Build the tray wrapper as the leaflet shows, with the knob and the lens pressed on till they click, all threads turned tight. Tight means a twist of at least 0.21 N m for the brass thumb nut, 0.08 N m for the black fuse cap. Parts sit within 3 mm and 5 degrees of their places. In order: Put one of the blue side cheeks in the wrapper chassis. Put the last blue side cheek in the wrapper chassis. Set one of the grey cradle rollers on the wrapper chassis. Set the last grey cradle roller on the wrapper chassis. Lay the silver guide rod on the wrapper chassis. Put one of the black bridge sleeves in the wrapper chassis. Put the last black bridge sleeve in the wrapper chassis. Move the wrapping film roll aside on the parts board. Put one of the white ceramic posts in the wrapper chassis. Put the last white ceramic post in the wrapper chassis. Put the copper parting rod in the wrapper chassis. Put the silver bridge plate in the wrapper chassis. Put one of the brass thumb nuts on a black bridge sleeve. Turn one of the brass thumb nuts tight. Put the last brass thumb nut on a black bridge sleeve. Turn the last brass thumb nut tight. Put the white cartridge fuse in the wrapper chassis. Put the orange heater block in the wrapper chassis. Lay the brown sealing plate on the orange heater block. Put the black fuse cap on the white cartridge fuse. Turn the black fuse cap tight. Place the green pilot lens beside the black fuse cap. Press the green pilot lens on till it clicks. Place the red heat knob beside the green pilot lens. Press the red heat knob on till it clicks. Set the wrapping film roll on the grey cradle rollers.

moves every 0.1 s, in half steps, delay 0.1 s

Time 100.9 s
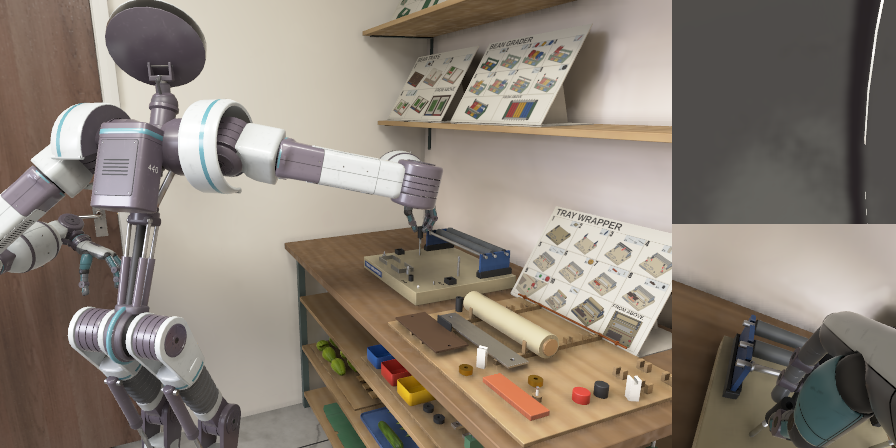C514 R573606667505600502600495503009t521543653i530572655m506572654e549548550 L306637620517589457402520503093t521499653i530385654m506385654e249598541

R500512500
R500510500
R500510500t504511497i500492497
R500512500
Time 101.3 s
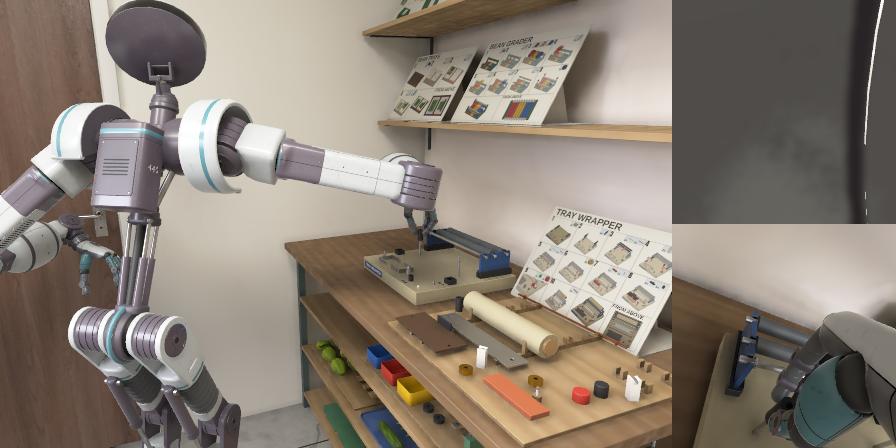C514 R573609667504600502600496503009t521543653i530572655m506572654e549549550 L306637620516589457402520503093t521499653i530385654m506385654e249598541

R500512500
R500510500
R500510500
R500510500
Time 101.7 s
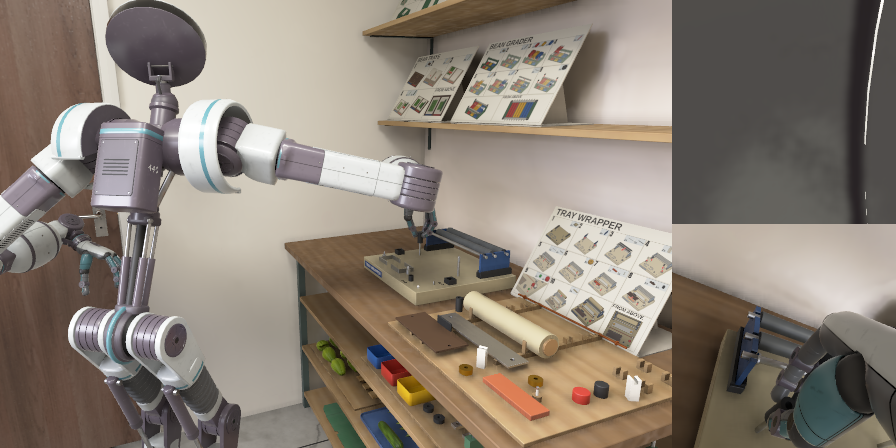C514 R573611667504600502600496503009t522543653i530572655m506572654e548550550 L306637620516589457402519503093t521499653i530385654m506385654e249598541

R500512500
R500512500
R500512500
R500510500
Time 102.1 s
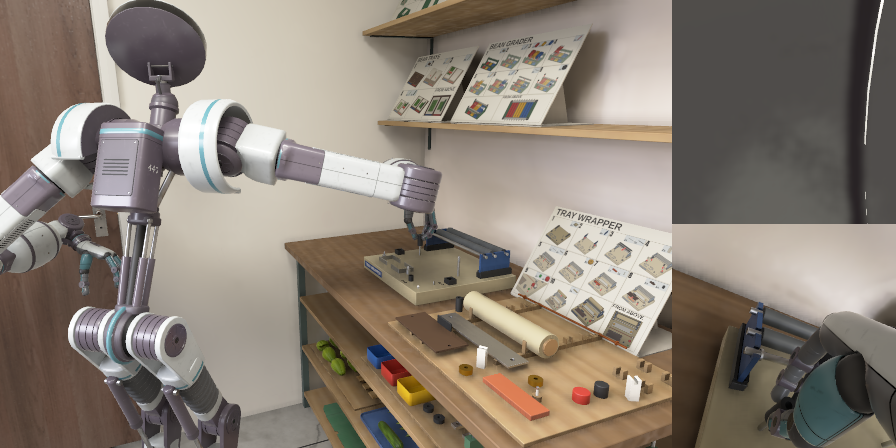C514 R573614667504600502600495503009t522543653i530572655m506572654e548551550 L306637620516589457402519503093t521499653i530385654m506385654e249598541

R500510500
R500512500
R500512500
R500512500
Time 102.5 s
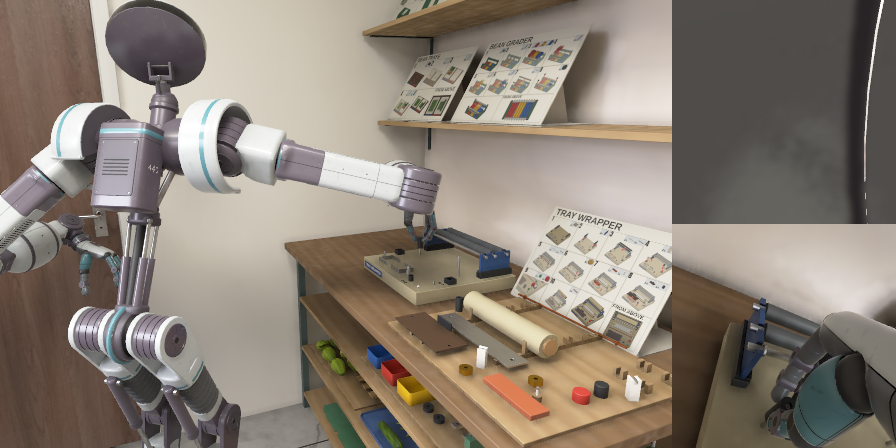C514 R573616667504600502600496503009t522543653i530572655m506572654e548551550 L306637620516589457402520503093t521499653i530385654m506385654e249598541

R500510500
R500510500
R500510500
R500512500
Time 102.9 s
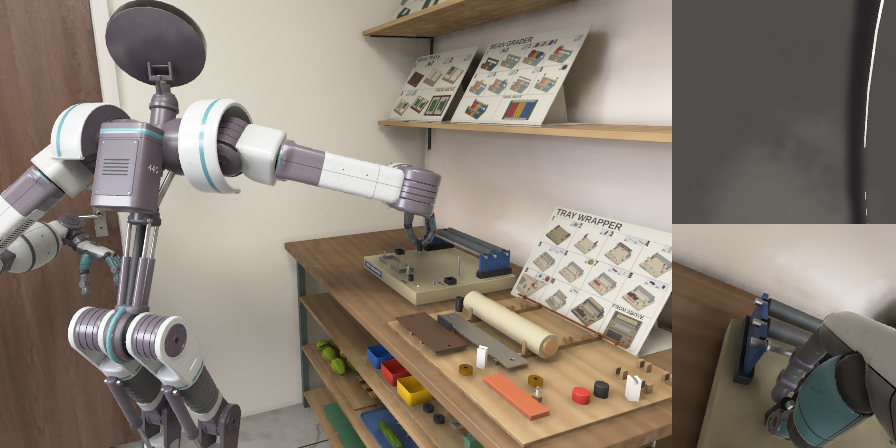C514 R573618667504600502600496503009t522543653i530572655m506572654e548552550 L306637620516589457402519503093t521499653i530385654m506385654e249598541

R500512500
R500510500
R500510500
R500510500t502511497
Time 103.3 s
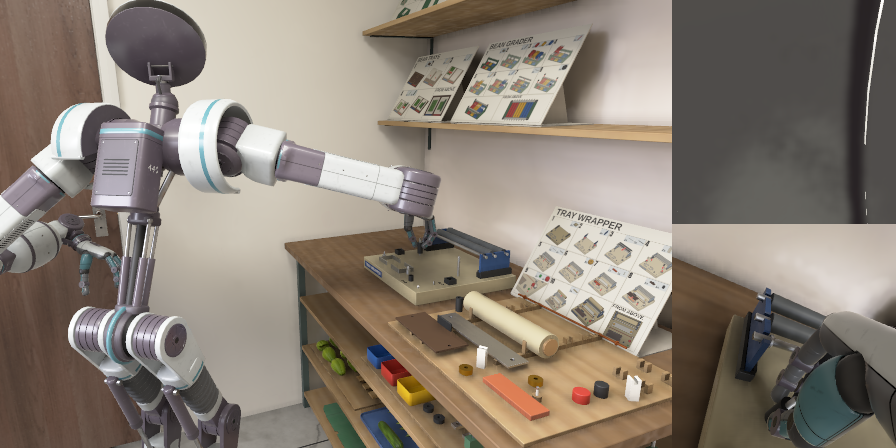C514 R573621667504600502600495503009t522543653i530572655m506572654e548553551 L306637620516589457402519503093t521499653i530385654m506385654e249598541

R498510500
R498510500
hold
R500502500
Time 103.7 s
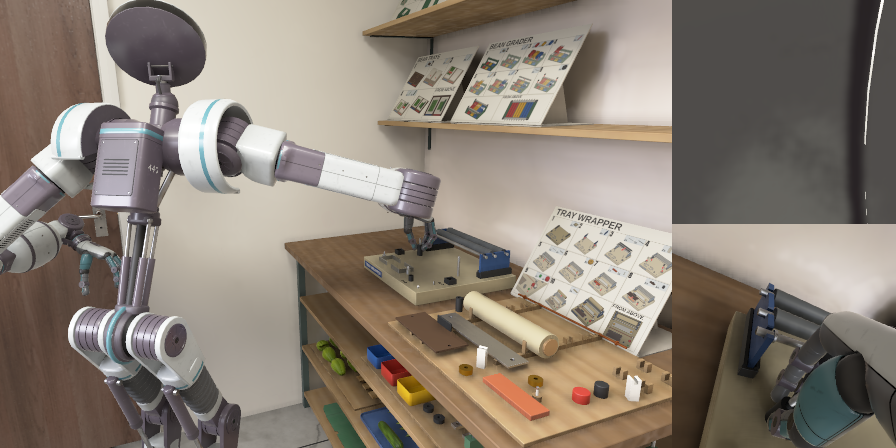C514 R573623667505600502600495503009t522543653i530572655m506572654e547554551 L306637620516589457402520503093t521499653i530385654m506385654e249598541

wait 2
Rt501505498i499496498m500498499
Rt501500500i500499500m500499500
Rt500499500i500501500m500501500
R500502500
Rt500499500i500501500m500502500
Rt500499500i500501500m500502500
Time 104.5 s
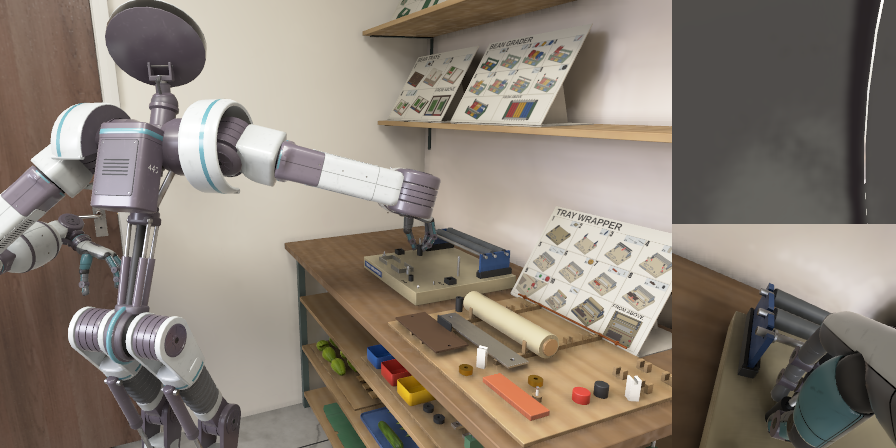C514 R573623667504600502600495503012t522541653i531574655m506573654e547554551 L306637620517589457402520503093t521499653i530385654m506385654e249598541

Rt500495500i500505500m500506500
Rt500493500i500509500m500510500
Rt499495500i499507500m500507500
Ri499503500m500503500
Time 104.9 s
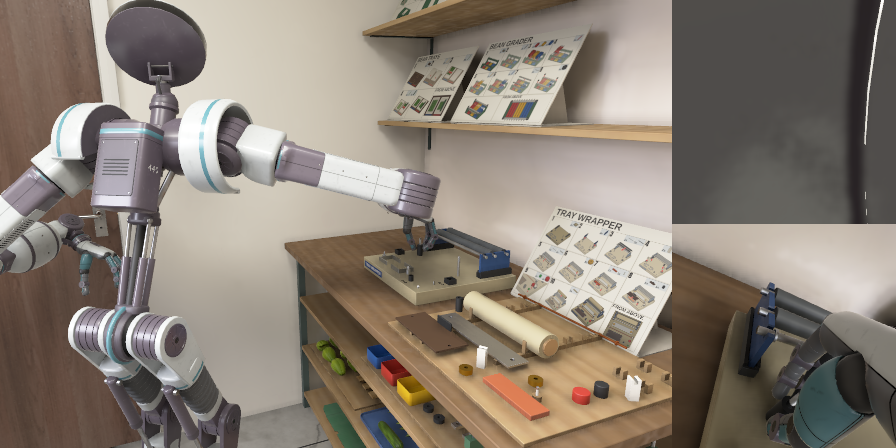C514 R573623667504600502600496503021t522537653i531578655m506578654e547554551 L306637620516589457402519503093t521499653i530385654m506385654e249598541

hold
hold
R500496500
R500490500
R500482500
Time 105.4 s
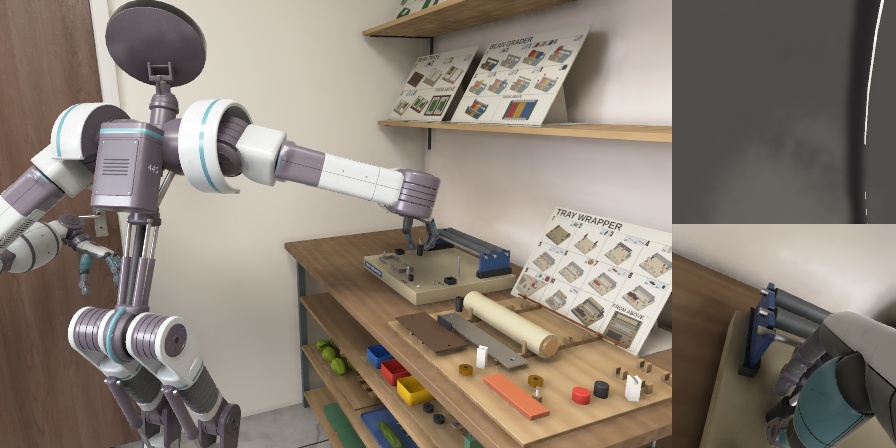C514 R573623667504600502600495503027t521535653i530581655m506582654e547554551 L306637620516589457402519503093t521499653i530385654m506385654e249598541

R498472500
R498460500e506478496
R500452498
R500448496500498500500
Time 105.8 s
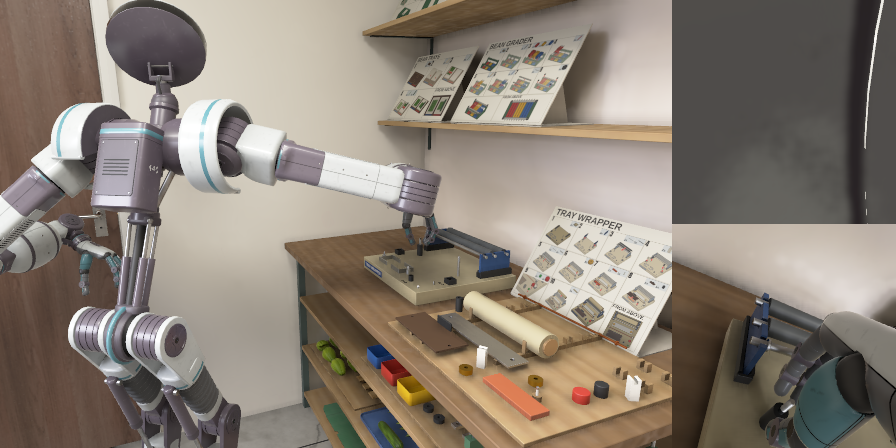C514 R572617667505600502600495503027t521535653i530581655m506582654e548551550 L306637620516589457402519503093t521499653i530385654m506385654e249598541

R500448494500496500500
R503454482500490500500t500497500i500503500m500503500
R504466466500482500500
R507476446500472500500
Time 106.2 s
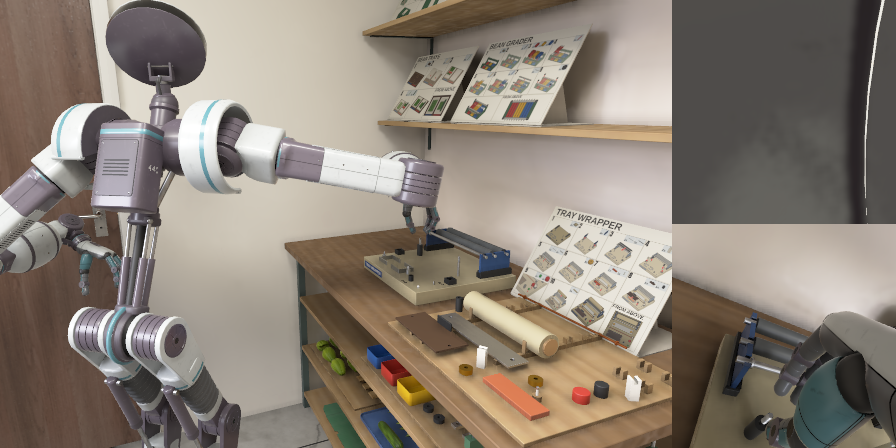C514 R572606666505600502600495507027t521534653i530582655m506582654e549545547 L306637620517589457402520503093t521499653i530385654m506385654e249598541

R508486428500464502500
R508490418500458502500
R509494414500454502500e473344408
R509498410500452504500e462356420
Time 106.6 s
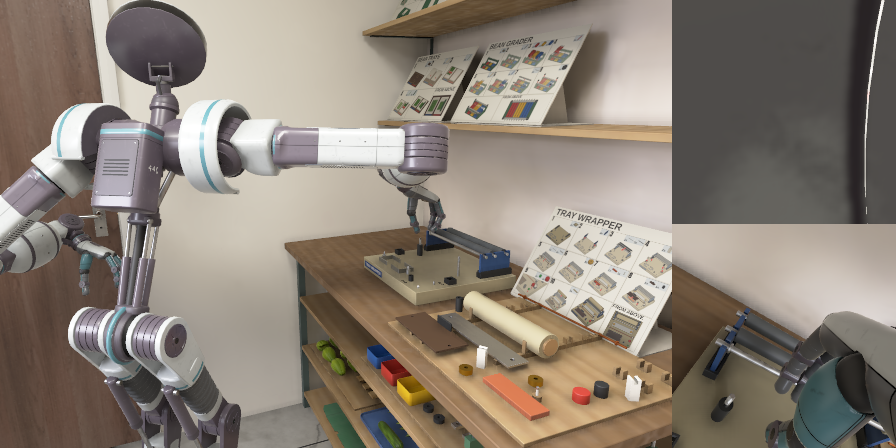C514 R574603651505600502595495531032t521532653i530584655m506584654e548521529 L307637620517589457402520503093t521499653i530385654m506385654e249598541

R511500408500452504500
R511502410500454504500
R511502410500454502500
R511504408500454502500
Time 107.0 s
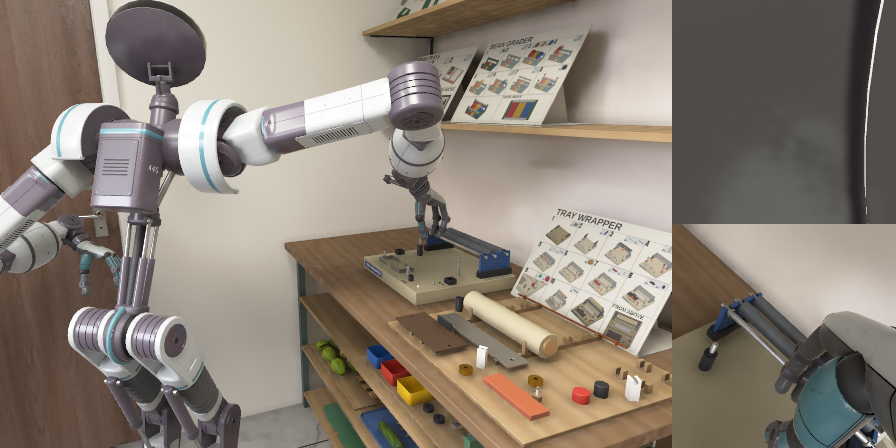C514 R576602633502600502578497563032t521532653i530584655m506585654e540493515 L306637620517589457402520503093t521499653i530385654m506385654e249598541

R511506404500458504500
R511508400500466504500
R512508396498474502500
R514514391498482502500
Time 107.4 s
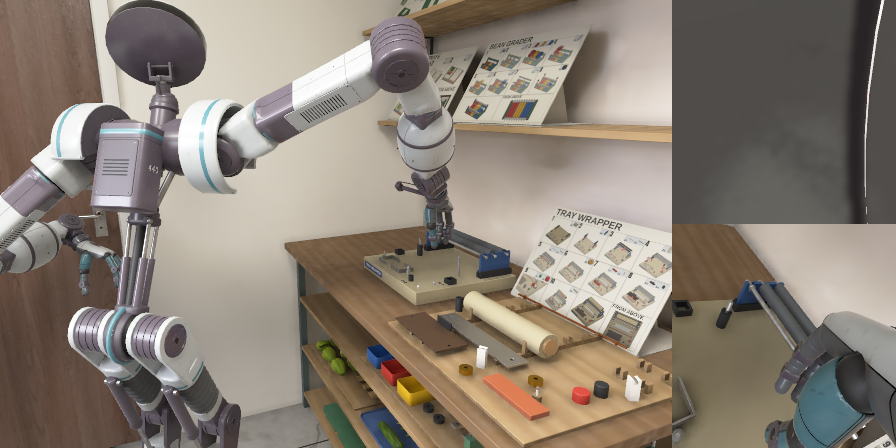C514 R578604612501600502555498583032t521532653i530584655m506584654e531472512 L306637620517589457402520503093t521499653i530385654m506385654e249598541

R514522385
R512532380498498502500
R512538382
R512542392
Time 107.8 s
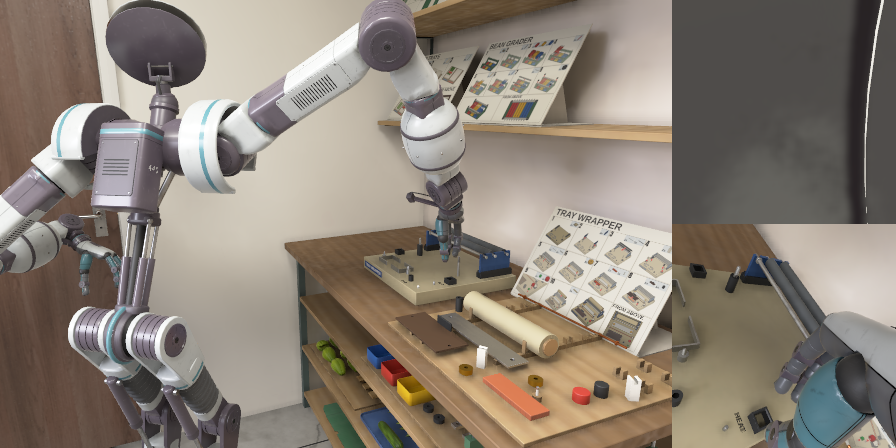C514 R580608588500600502548498588032t521532653i530584655m506585654e526465510 L306637621517589457402520503093t521499653i530385654m506385654e249598541

R509546408496500500500
R506546430
R502544456
R501536476
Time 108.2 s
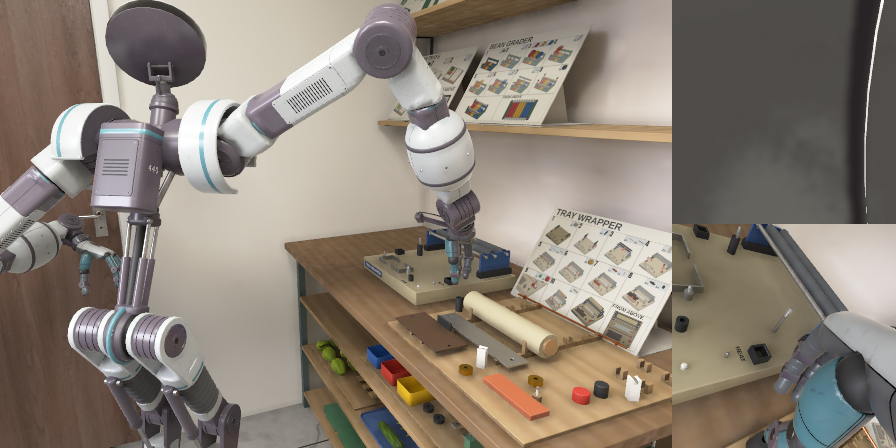C514 R582617568500600500548499588032t521532653i530584655m506585654e525469503 L306637620517589457402520503093t521499653i530385654m506385654e249598541

R503526490
R500516498
hold
hold
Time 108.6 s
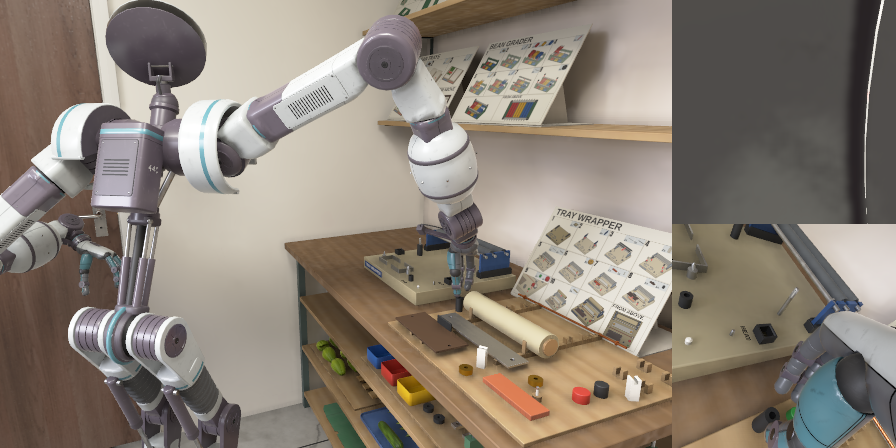C514 R583623564500600500548500588032t521532653i530584655m506584654e526474501 L306637620517589457402520503093t521499653i530385654m506385654e249598541

hold
hold
R498506500
R496516500
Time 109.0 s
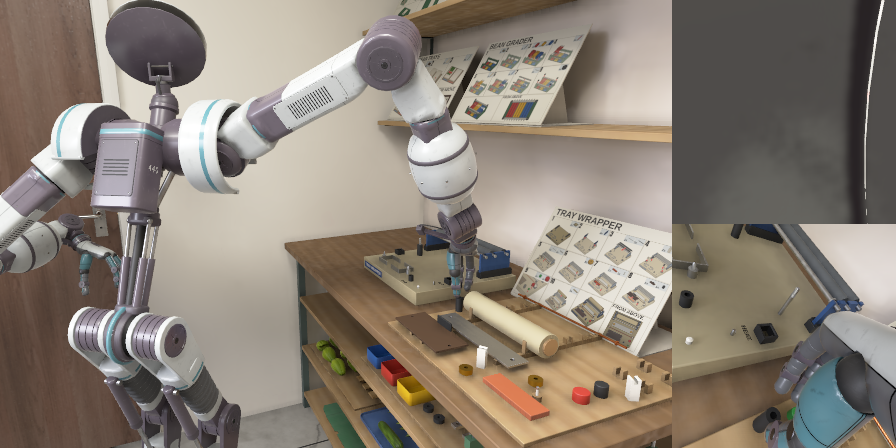C514 R582623564500600500548500588032t521532653i530584655m506585654e526475501 L306637620517589457402520503093t521499653i530385654m506385654e249598541

R496526500
R498532500
R500530500
R500522500
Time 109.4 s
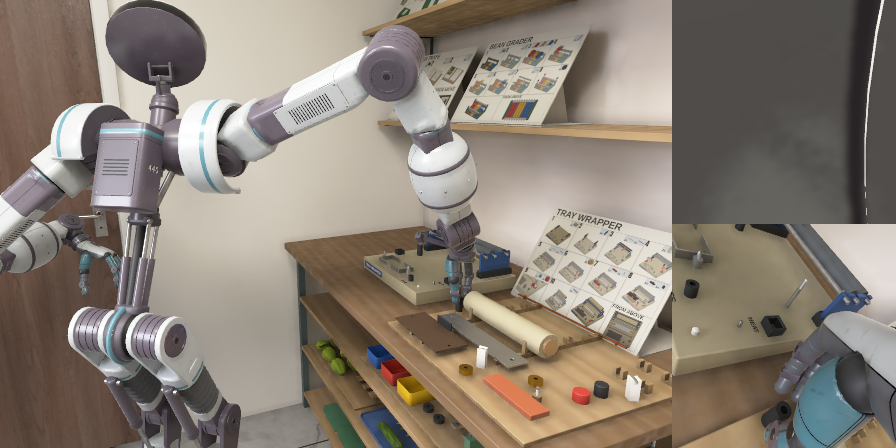C514 R582629564500600500548500588032t521532653i530584655m506584654e527480498 L306637620517589457402520503093t521499653i530385654m506385654e249598541

R500510500
hold
hold
Rt500503500i500497500m500499500
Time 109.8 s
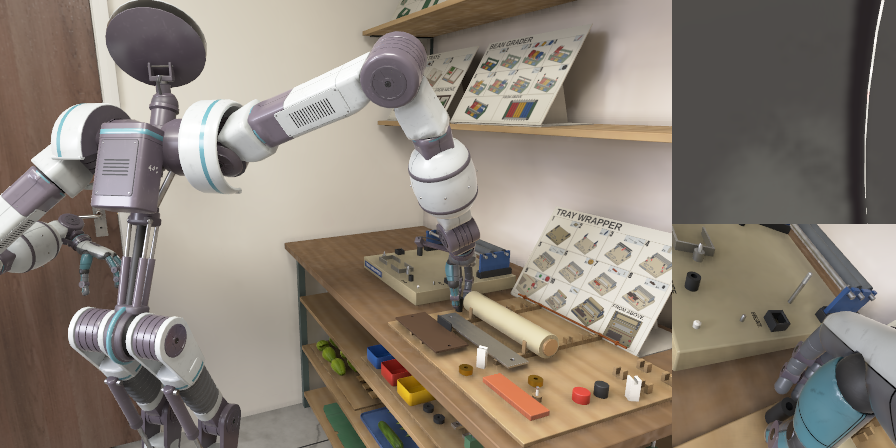C514 R582631564500600500548500588032t521532653i530584655m506584654e528483497 L306637620517589457402520503093t521499653i530385654m506385654e249598541

Rt500506500i500494500m500495500
Rt500506500
Rt500505500i500494500m500495500
Rt500504500i500494500m500495500
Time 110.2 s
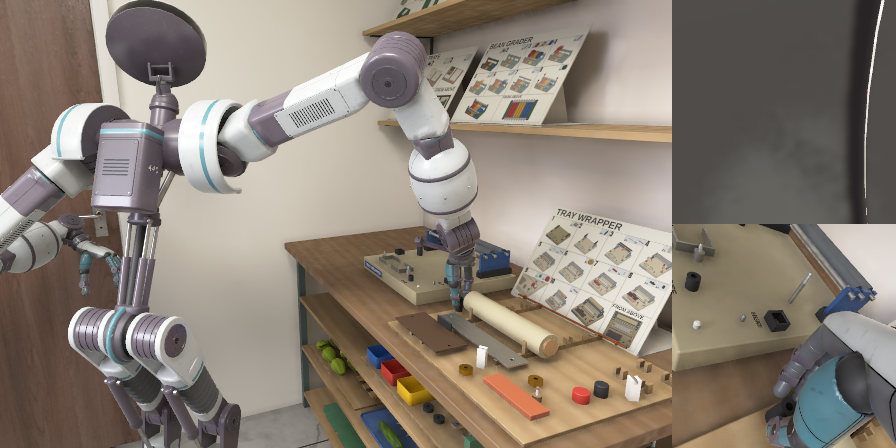C514 R582631564500600500548500588022t521537653i530579655m506580654e528483497 L306637620516589457402519503093t521499653i530385654m506385654e249598541

Rt500504500i500494500m500495500
Rt500504500i500494500m500495500
Rt500505500i500494500m500495500
Rt500500499i500498500m500495500
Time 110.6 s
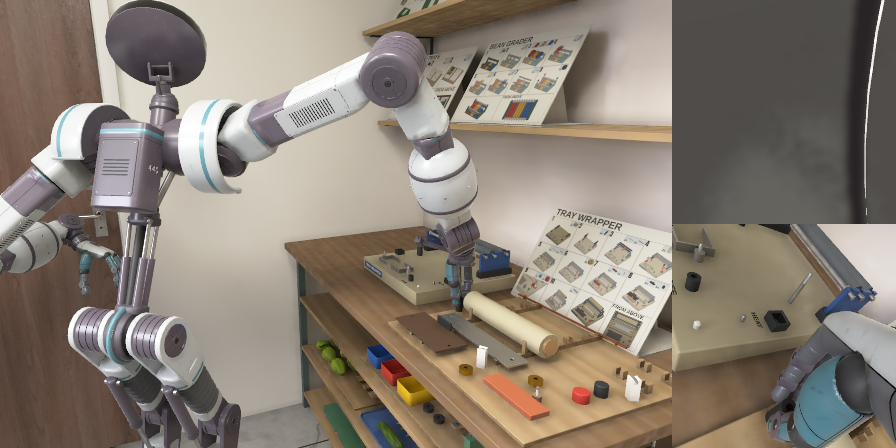C514 R582631564500600500548500588012t521541654i530573655m506575655e528483497 L306637620516589457402520503093t521499653i530385654m506385654e249598541

Rt500503499i500497499m500500499
Rt501508498i500494498m500499499
Rt501513496i500493497
Rt501512497m500497499
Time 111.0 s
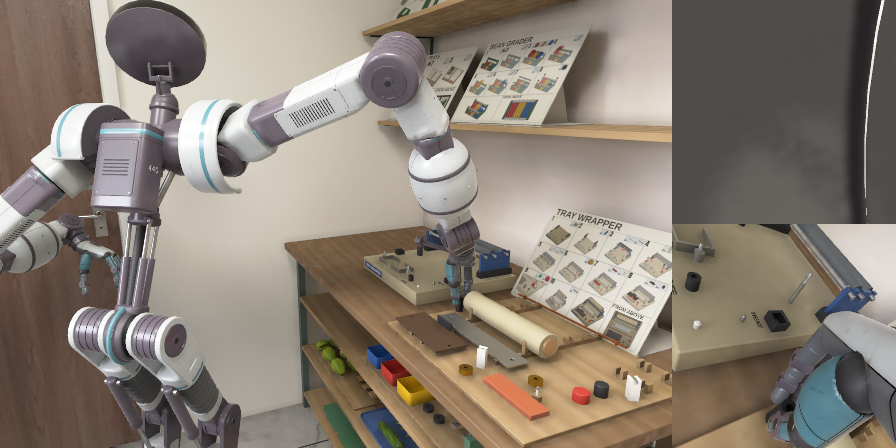C514 R582631564500600500548500588010t521542653i530571655m506574654e528483497 L306637620516589457402519503093t521499653i530385654m506385654e249598541

Ri500493497
Rm500496498
hold
hold
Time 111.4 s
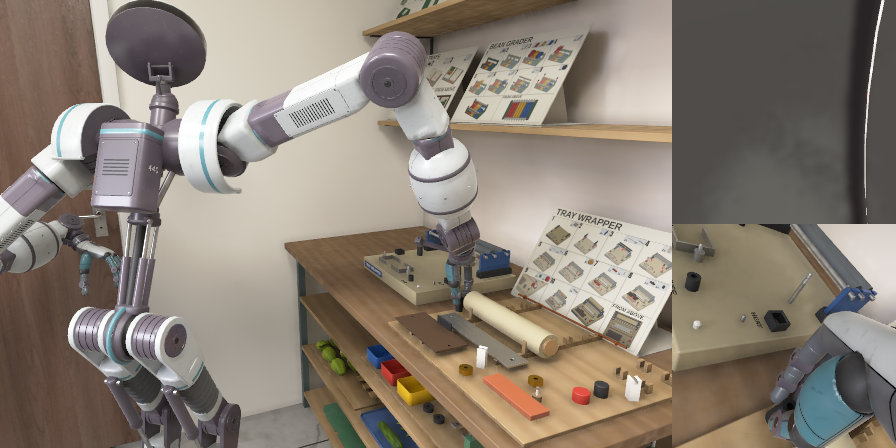C514 R582631564500600500548500588009t521543653i530571655m505574654e528483497 L306637620516589457402519503093t521499653i530385654m506385654e249598541

R500494500
R500488500t502511497i499492498
R500478500m501496499
R500468498i499491497
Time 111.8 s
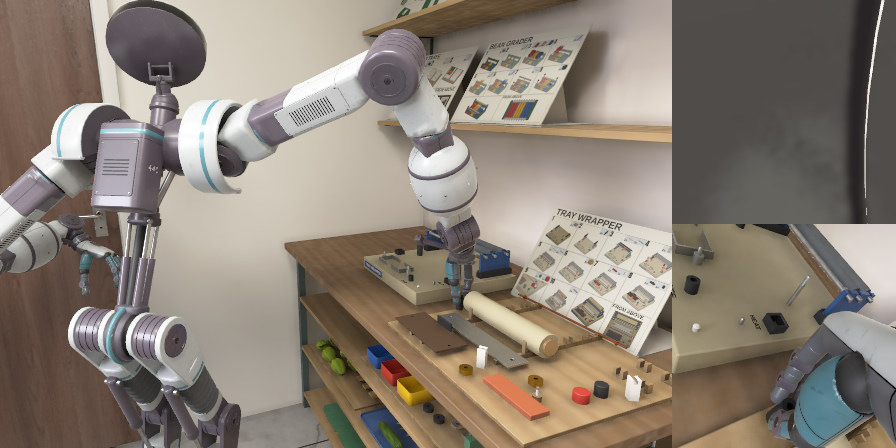C514 R582630565500600500548500588009t521543653i530571655m505573654e527481498 L306637620516589457402519503093t521499653i530385654m506385654e249598541

R500458498
R498454500500500502500
R500450502
R500450502
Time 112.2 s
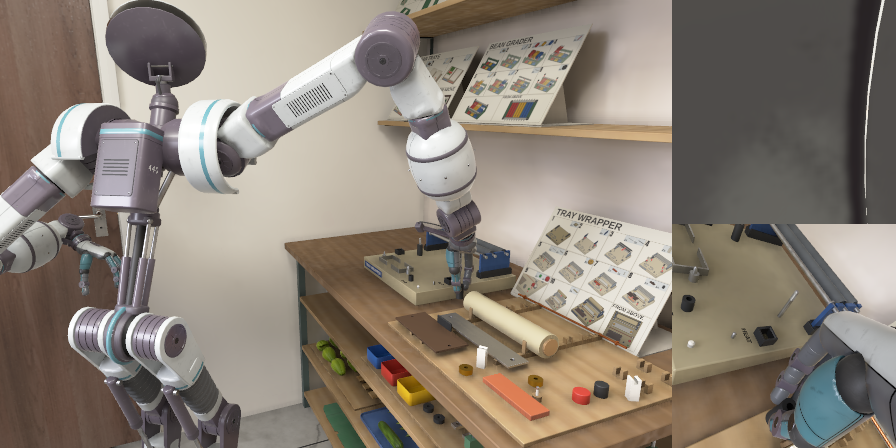C514 R582620564500600500548500588009t521543653i530570655m506573654e525473501 L306637620516589457402519503093t521499653i530385654m506385654e249598541

R502452504502498498500
R502456508506496496500
R503462518514492495500t503512496
R506468528521488491500
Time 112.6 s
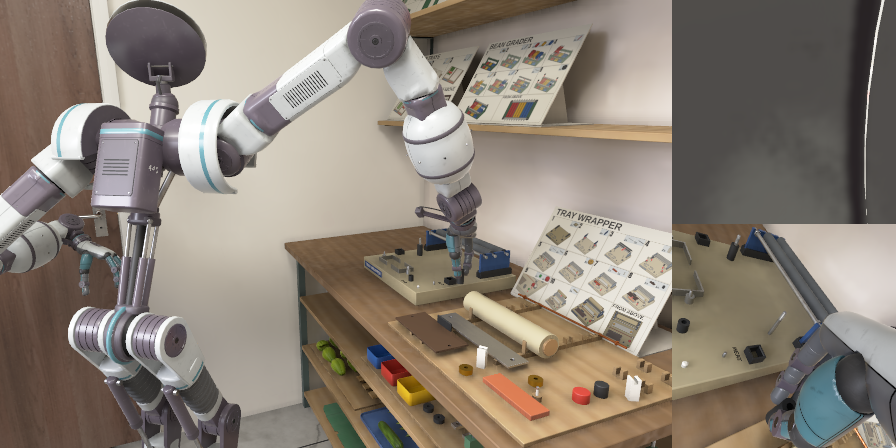C514 R582610566502600503546496589009t521543653i530570655m506573654e521464504 L306637620516589457402519503093t521499653i530385654m506385654e249598541

R512474541527484489500
R515478553529482490500
R518478567525476491500
R522478577518472493500
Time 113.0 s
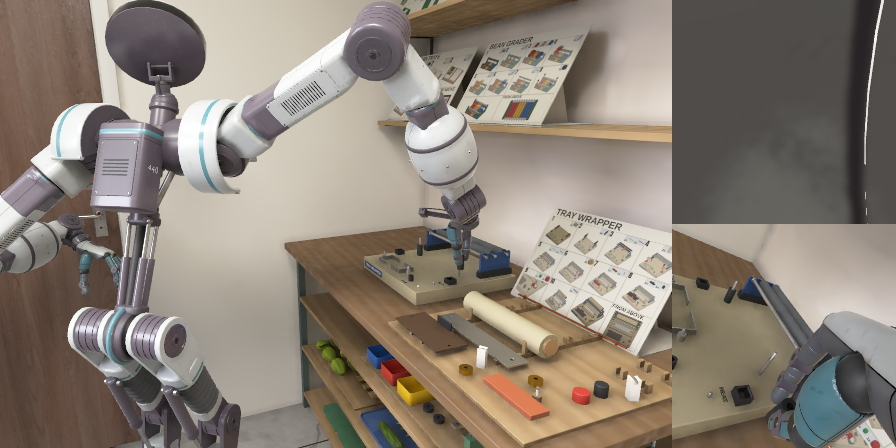C514 R585604577508597522534476591009t521543653i530570655m506573654e520470496 L306637620517589457402520503093t521499653i530385654m506385654e249598541

R523480589510470497500
R525482595502470500500e544512566
R523486589492472502500e542510568
R522492577484476501500e536506568
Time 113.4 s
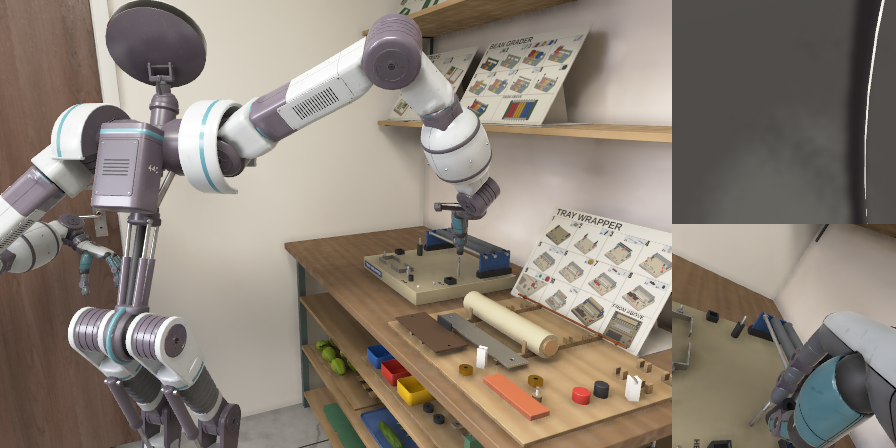C514 R590600597504596529512471595009t521543653i530570655m506573654e528474506 L306637620516589457402519503093t521499653i530385654m506385654e249598541

R515502559476484501500e528496572
R510510545470488500500e522486577
R504512534472492500500e516482575
R503516524476494501500
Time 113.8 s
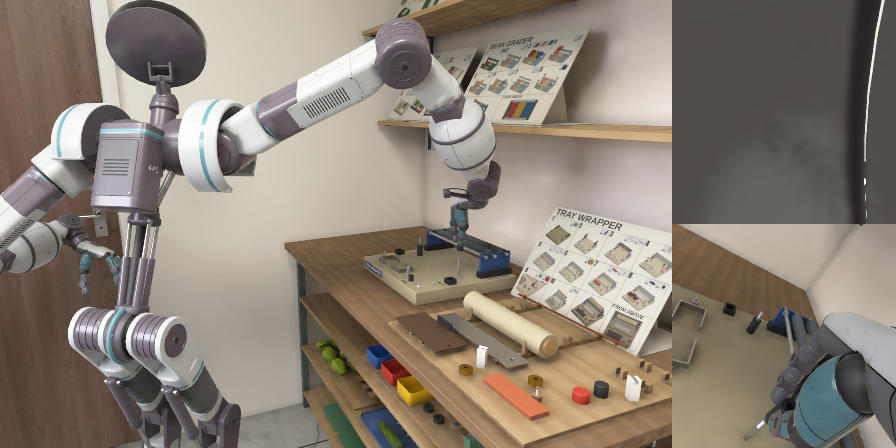C514 R593601608500599510500490599009t521543653i530570655m506573654e535473522 L306637620516589457402519503093t521499653i530385654m506385654e249598541

R499518514484498499500
R498512506492498500500
R500506500
hold
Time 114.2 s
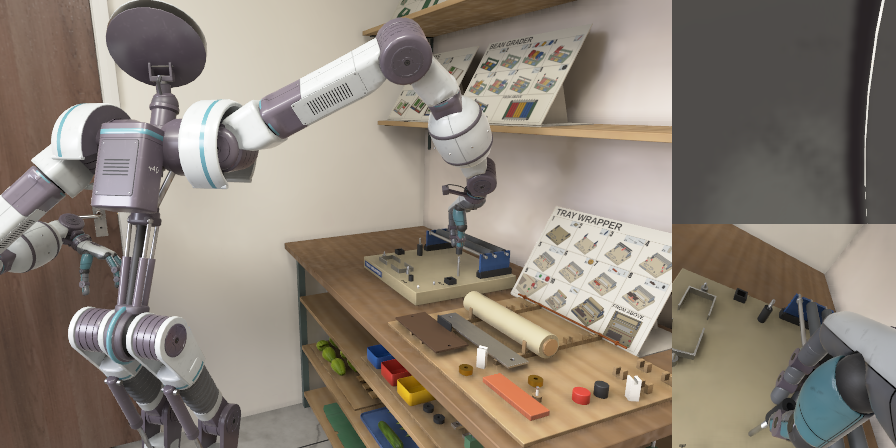C514 R593604610499600499497501600009t521543653i530570655m506573654e537470533 L306637621516589457402519503093t521499653i530385654m506385654e249598541

Rt504512497m500496498
hold
hold
R500502498504500498500
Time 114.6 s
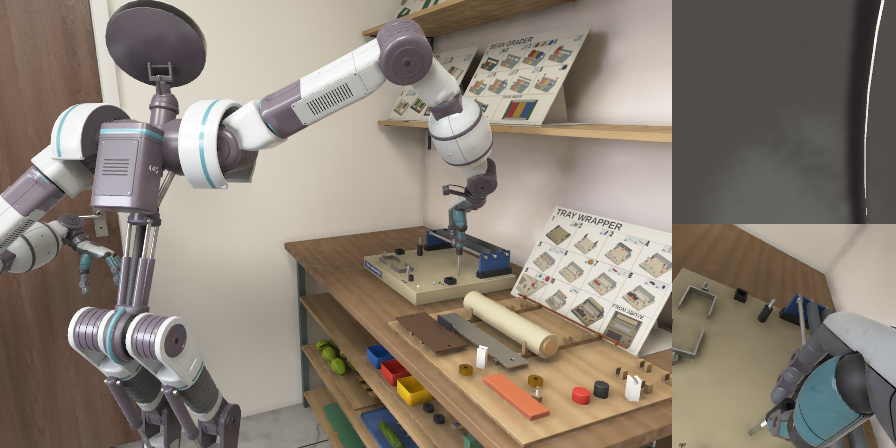C514 R593604610500600500497500600008t522543653i530570655m506573654e537471533 L306637620516589457402520503093t521499653i530385654m506385654e249598541

R500506496510500499500
R500510496
R500512498
R500510502
